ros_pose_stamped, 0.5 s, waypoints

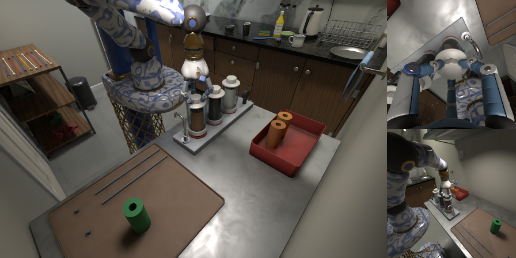R 409 -31 206, 0 0 -100, -89 -45 0, 34, tips 0 -24 145, 21 12 145, -22 13 146. Base. Camera 818 -453 582, -53 52 -67, 73 69 -4
pose: {position: {x: 0.4088, y: -0.0311, z: 0.2062}, orientation: {x: 0.852, y: -0.523, z: 0.000, w: 0.002}}
gripper: {position: 0.0337}
thumb: {thumb_x: 0.0000, thumb_y: -0.0245, thumb_z: 0.1451}
index: {index_x: 0.0215, index_y: 0.0122, index_z: 0.1454}
middle: {middle_x: -0.0220, middle_y: 0.0128, middle_z: 0.1455}
base: {forward: 0.0000, left: 0.0000, turn_left: 0.000}

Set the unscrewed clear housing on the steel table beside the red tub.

pose: {position: {x: 0.4236, y: -0.0260, z: 0.3496}, orientation: {x: 0.776, y: -0.630, z: -0.002, w: 0.000}}
gripper: {position: 0.0192}
thumb: {thumb_x: 0.0000, thumb_y: 0.0038, thumb_z: 0.1296}
index: {index_x: -0.0123, index_y: -0.0077, index_z: 0.1211}
middle: {middle_x: 0.0120, middle_y: -0.0092, middle_z: 0.1195}
base: {forward: 0.0002, left: 0.0001, turn_left: 0.000}
